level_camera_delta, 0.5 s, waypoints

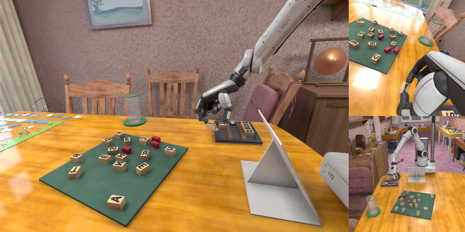R 144 286 654, -11 96 -27, -86 4 51, 16, tips 25 40 155, 25 91 157, 9 63 90, -15 61 80, -31 59 73. Base. Camera 376, -1 35 94, 100 4 0

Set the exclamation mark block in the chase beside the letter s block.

R646508517497467496485t502517493i503485493m500501499r500500499l500500499 B500500500
